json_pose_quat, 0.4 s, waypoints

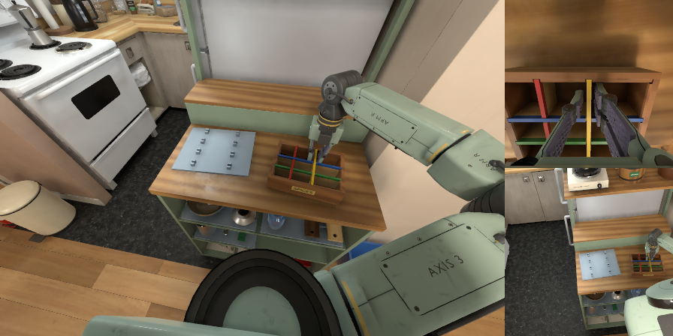R 685 -160 54, 0 0 -100, -19 -98 0, 18. Camera 233 8 514, 64 7 -77, 11 -99 0
{"arm": {"position": [0.685, -0.160, 0.054], "rotation": [0.002, 0.995, -0.097, -0.001], "gripper": 0.018}}

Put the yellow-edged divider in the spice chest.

{"arm": {"position": [0.685, -0.160, 0.069], "rotation": [0.001, 0.995, -0.097, 0.000]}}
